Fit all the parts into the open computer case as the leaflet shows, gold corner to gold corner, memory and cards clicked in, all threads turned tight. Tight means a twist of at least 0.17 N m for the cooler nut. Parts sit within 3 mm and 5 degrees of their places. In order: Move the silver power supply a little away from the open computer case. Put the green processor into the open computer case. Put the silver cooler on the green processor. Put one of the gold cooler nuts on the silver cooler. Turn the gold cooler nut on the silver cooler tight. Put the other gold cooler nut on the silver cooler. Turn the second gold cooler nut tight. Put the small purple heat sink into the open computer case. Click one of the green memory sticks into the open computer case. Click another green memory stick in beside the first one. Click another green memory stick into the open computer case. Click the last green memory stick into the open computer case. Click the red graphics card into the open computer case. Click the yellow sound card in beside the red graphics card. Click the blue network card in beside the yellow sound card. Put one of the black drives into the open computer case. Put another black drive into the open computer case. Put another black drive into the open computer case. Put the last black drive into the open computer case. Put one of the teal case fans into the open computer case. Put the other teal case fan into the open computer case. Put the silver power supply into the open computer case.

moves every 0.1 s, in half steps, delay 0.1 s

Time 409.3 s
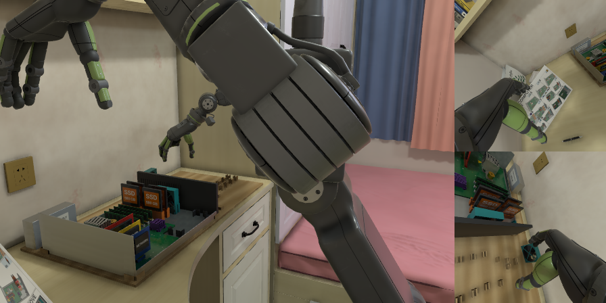C515 R457596593492597523405499468084t515497624i523597626m506596625r490541566l479539559e555526592 L451518374500600500596500472096t515512623i521394624m504394625r487393622l472396602e516518328

B504498510
B511495527
B517493543
B520492550
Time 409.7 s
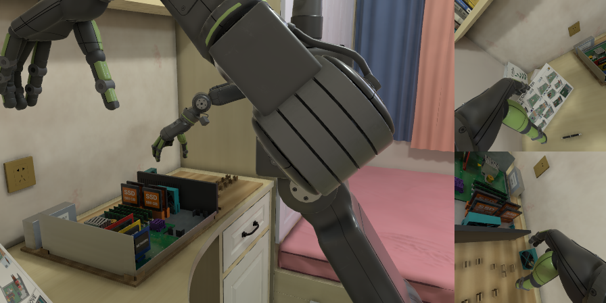C515 R448595590490597522407499462084t515497624i523596626m506596625r490541566l479539559e548526594 L454517370500600500597500477096t515512623i521394624m504394625r487393622l472396602e519518329

B519492545
B514495531
B505498513
hold
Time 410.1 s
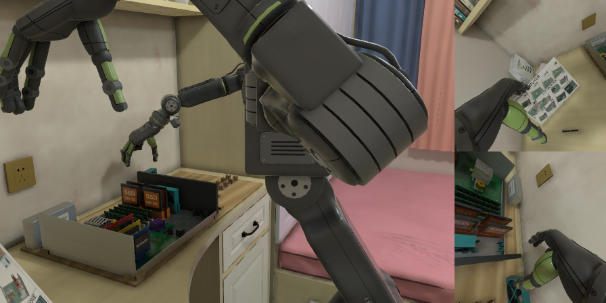C515 R425597582489597521412500452084t515497624i523597626m506596625r490541566l479539559e522526598 L456518366501600500599499489096t515512623i521394624m504394625r487393622l472396602e530518331

hold
hold
hold
hold
